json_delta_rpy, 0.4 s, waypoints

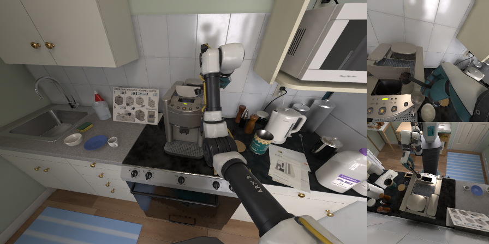R 633 -260 1338, 31 26 -91, 72 -69 4, 2, tips 19 34 124, 16 58 126, 6 45 63, -10 43 56, -22 42 51. Base. Camera 79 -19 1574, 79 -14 -60, -18 -98 0

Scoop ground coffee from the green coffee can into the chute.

{"arm": {"position": {"x": 9.4, "y": 48.5, "z": -9.6}, "rotation": {"roll": 1.2, "pitch": 1.6, "yaw": 6.1}, "grip": 0.00, "thumb": {"thumb_x": -1.0, "thumb_y": 9.0, "thumb_z": -2.0}, "index": {"index_x": 2.1, "index_y": -10.5, "index_z": -4.1}, "middle": {"middle_x": -0.1, "middle_y": -0.5, "middle_z": 0.6}, "ring": {"ring_x": -0.5, "ring_y": -1.4, "ring_z": 0.6}, "little": {"little_x": 0.4, "little_y": 0.0, "little_z": 0.0}}, "base": {"forward": -0.1, "left": 0.0, "turn_left": 0.0}}
